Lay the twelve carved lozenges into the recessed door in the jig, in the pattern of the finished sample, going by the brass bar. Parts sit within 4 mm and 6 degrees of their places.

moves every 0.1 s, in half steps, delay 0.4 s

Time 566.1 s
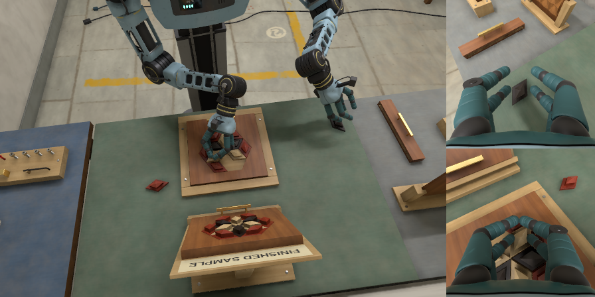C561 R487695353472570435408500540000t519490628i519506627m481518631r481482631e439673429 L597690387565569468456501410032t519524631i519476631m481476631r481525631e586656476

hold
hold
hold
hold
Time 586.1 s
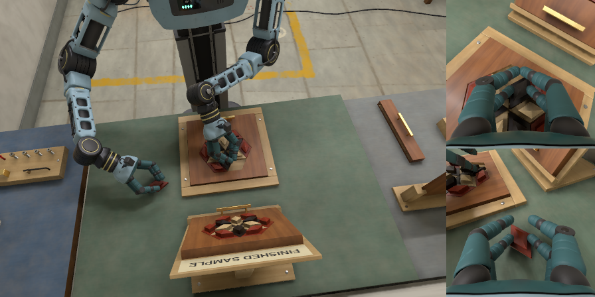C561 R441701332579557477472500404020t519482631i519519631m481519631r481481631e379654417 L498697350535570438420488441000t519505630i519492631m481482631r481518631e530669441

R501494502
R502486503t500499500i500500499m500492497r500508497 L501500502
R502474503t500500501i500499500m500489496r500511496 L501500502
R502464503t500501500i500499500m500488495r500512495
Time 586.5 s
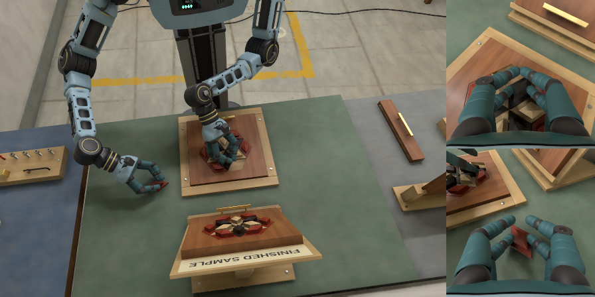C561 R441701332579557477472500404011t519486630i519514630m481518631r481482631e379654417 L498697350539570440420494440000t519505630i519492631m481482631r481518631e529667439

R500460503
R501460502 L501498502500500500500
R501472502
hold
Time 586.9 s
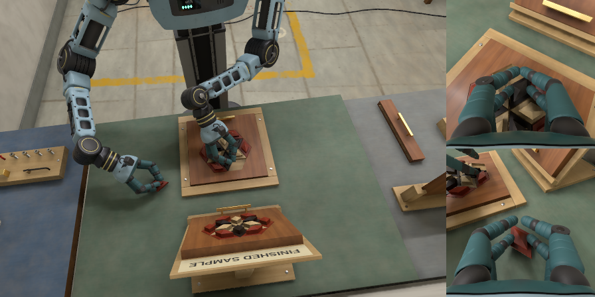C561 R441700332579557477472500404003t519488629i519508627m481518631r481482631e378653418 L497698350542570443420500440000t519505630i519492631m481482631r481518631e528666436

hold
hold
hold
hold
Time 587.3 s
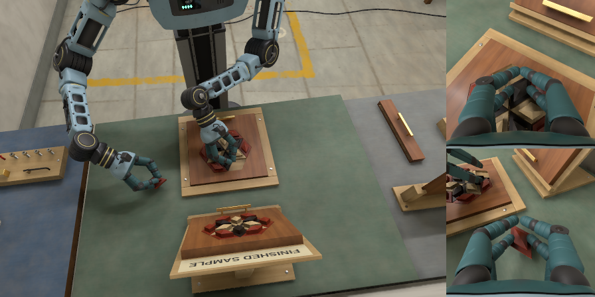C561 R441694332579557477472500404001t519490628i519507627m481518631r481482631e376651418 L497698350542570443420500440000t519505630i519492631m481482631r481518631e528665436

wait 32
Lt500502500i500500499m500503499r500496499
Lt500510501i500492501m500499500r500501500
Lt500516501i500486501m500496500r500504500
Li500487501r500505500
Lt500508500i500491500m500495500r500505500
Lr500506501
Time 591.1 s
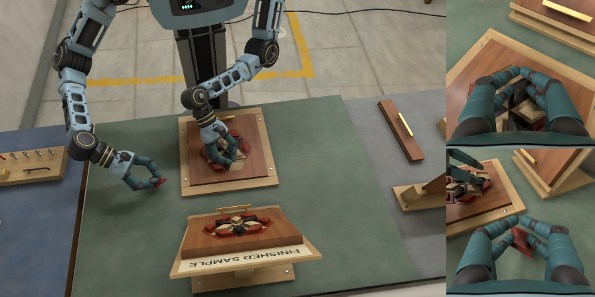C561 R441693332579557477472500404001t519490628i519507627m481518631r481482631e376651418 L497698350542570443420500440000t519506630i519492630m481482631r481518631e528665436

R502494503 Lm500495501r500506501
R505480504 Lm500494502r500506501
R512462506 L501496502r500507501
R535446511500494500500 L502482503m500493502r500508501
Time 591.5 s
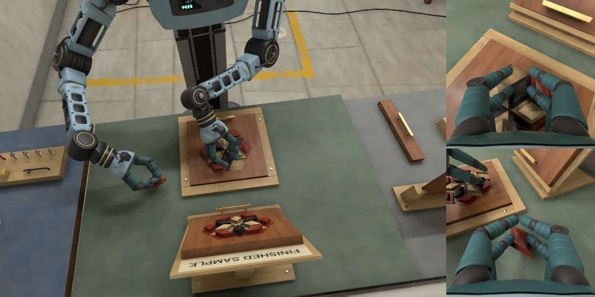C561 R441693332579557477472500404001t519490628i519507627m481518631r481482631e376651418 L497698350542570443420500440026t519521631i519479631m481481630r481519631e528665436

R565440517500488500500 L502464503t500505500i500495500m500487501r500514501
R599450524500482500500 L504436502t500517500i500483500m500474499r500527499
R624466531500478500500 L510412503500504500500t500528500i500472500m500460496r500540496e497494492
R639482535501476502500 L526392506499510498500t500535500i500464500m500461497r500540496e507500500
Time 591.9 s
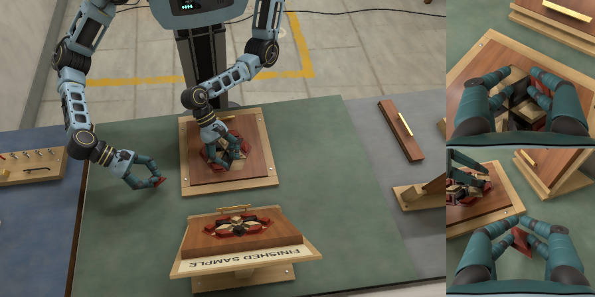C561 R441691332579557477472500404001t519490628i519507627m481518631r481482631e375651418 L497697350542570443420500440029t519522631i519477631m481480631r481520630e528665436

R643490537500476503500 L549386509496518498500t500527499i500470499m500476499r500524499e516512515
R646494537498476501500 L577406513494528495500t500516499m500490501r500509501
R647496539498476501500 L602434517491536494500
R646496537500476500500 L619464520491544494500m500501501
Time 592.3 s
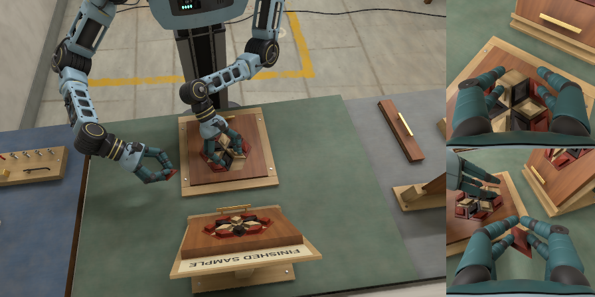C561 R454683335580558484480500402001t519490628i519507627m481518631r481482631e378651414 L498689350542570443419500441058t519538632i519464632m481457631r481544631e528665435

R640498536500476500500r500512496 L624482521491546494500i500499500r500499501
R628504533500478500500m500488496 L627492521488548494500e642508582
R614512531498480501500 L625494523488548494500e646492589
R590526526498484501500 L624496524488548497500e647474596
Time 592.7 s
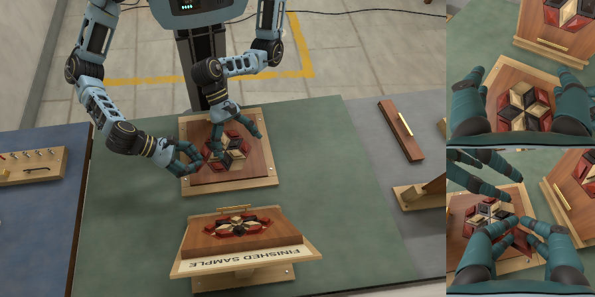C561 R477683341581558494493500400001t519490628i519507627m481518631r481482631e389654407 L507674351534569436412499452112t519566631i519435631m481433631r481567630e535668439

R569540519498488501500 L621496523488548497500e641458598
R541550512 L612496522489544498500
R520552507 L601496520490540500500
R505544504 L586494516492534499500
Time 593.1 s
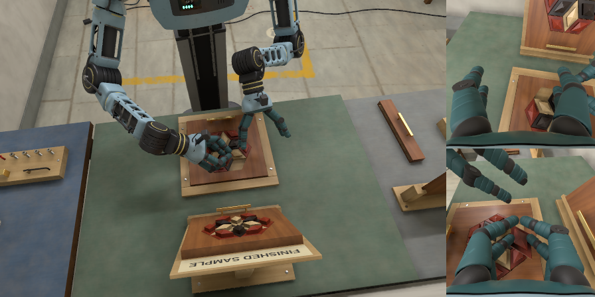C561 R498683346581558505506501400001t519490628i519507627m481517631r481482631e403656401 L526672354518564426403500477112t519566631i519434631m481434631r481566631e556670451

R500534503 L571494513493528500500
R498520501 L554496510494522499500
R498510501 L539498509496516501500
L524498505
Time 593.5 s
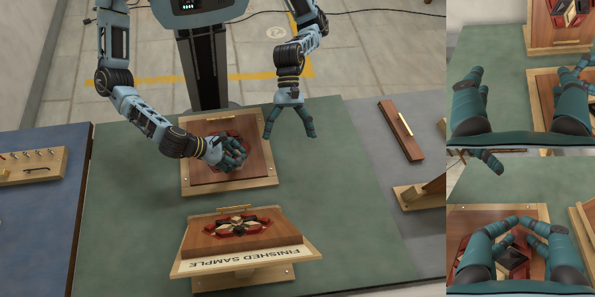C561 R507690348580559509511500401001t519490628i519507627m481517631r481482631e411658400 L544672357499560420400500501112t519566631i519434631m481434631r481566631e577663466

hold
hold
hold
hold
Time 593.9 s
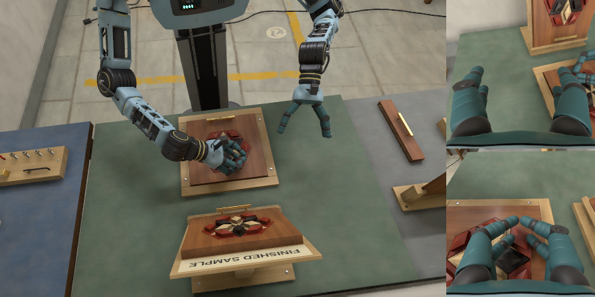C561 R507695348580559509511500401001t519490628i519507627m481517631r481482631e412659401 L554672358488557419401500515112t519566631i519434631m481434631r481566631e587655473

hold
hold
R497498502 L497498502
R496498501
hold
L497498502
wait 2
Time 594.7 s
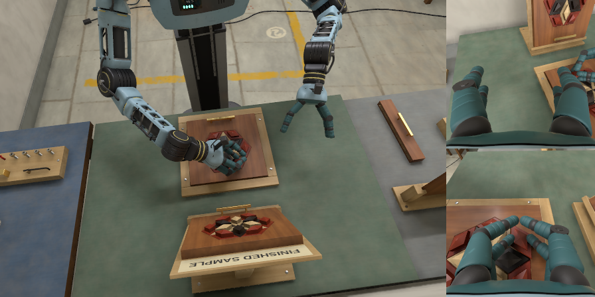C561 R507695348580559509511500401001t519490628i519507627m481517631r481482631e412659401 L556672358486557419401500517112t519566631i519434631m481434631r481566631e588653474

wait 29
R500502503500500497500
R501504504
R501508504500498497500
R498508504
R498508504
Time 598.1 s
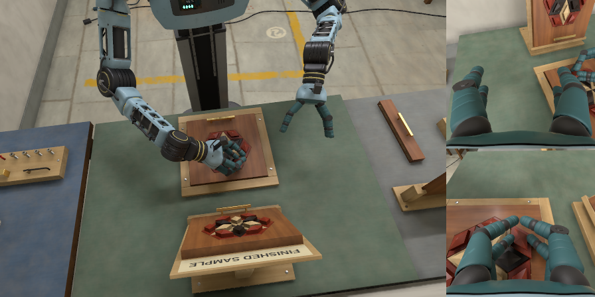C561 R507695348580559509511500401001t519490628i519507627m481518631r481482631e412659401 L555672358486557419401500517112t519566631i519434631m481434631r481566631e588654474

hold
R498504501
hold
hold
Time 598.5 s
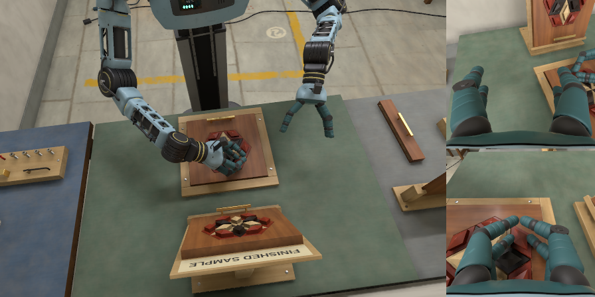C561 R507696348581558510512500401001t519490628i519507627m481518631r481482631e412659401 L555672358486557419401500517112t519566631i519434631m481434631r481566631e588654474

R498500501
hold
hold
hold
